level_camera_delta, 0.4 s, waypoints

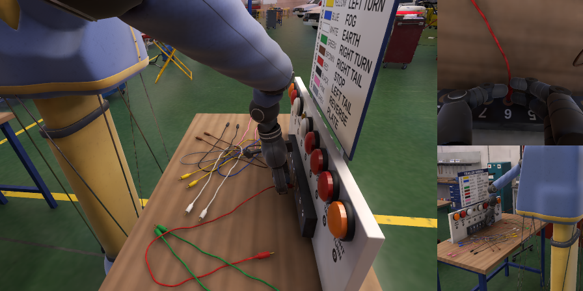R 168 490 539, 25 97 -3, 14 -1 99, 3, tips 0 -15 159, 15 8 160, -15 12 162. Base. Camera 538, -3 53 85, 100 6 0

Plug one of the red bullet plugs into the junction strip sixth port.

R502499500500500500497t500517489i500488492m500482490 B500500500
